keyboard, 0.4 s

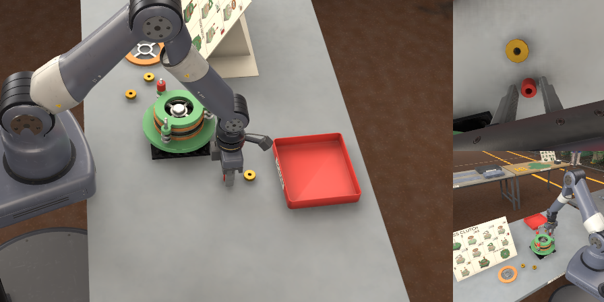R 75 1458 1136, 1 100 0, 15 0 -99, 35. Base. Camera 2277, 4 77 64, 100 -5 0

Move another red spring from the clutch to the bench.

> r9 s1
